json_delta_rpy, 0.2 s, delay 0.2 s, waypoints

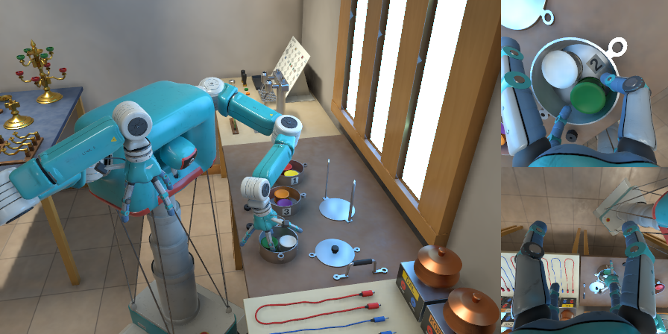R 315 -301 1162, 0 0 -100, 0 100 0, 126, tips 0 -73 123, 72 0 123, 0 72 123, -72 0 123. L 443 50 830, 18 14 -97, 60 -80 0, 65, tips 0 39 123, 96 0 108, 0 -40 124, -96 0 108. Base. Camera 978 -812 1761, -49 69 -54, 83 56 -3

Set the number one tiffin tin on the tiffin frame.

{"right": {"position": {"x": -0.1, "y": 0.4, "z": 0.1}, "rotation": {"roll": -0.2, "pitch": 0.0, "yaw": 0.1}}, "left": {"position": {"x": -0.3, "y": 1.3, "z": 16.7}, "rotation": {"roll": 0.0, "pitch": 0.0, "yaw": 0.1}, "grip": 0.50, "thumb": {"thumb_x": 0.0, "thumb_y": -0.4, "thumb_z": 0.2}, "index": {"index_x": 0.0, "index_y": 0.0, "index_z": -0.1}, "middle": {"middle_x": 0.0, "middle_y": 1.1, "middle_z": -1.0}, "ring": {"ring_x": 0.8, "ring_y": 0.0, "ring_z": 1.1}}, "base": {"forward": 0.3, "left": 0.1, "turn_left": -0.1}}
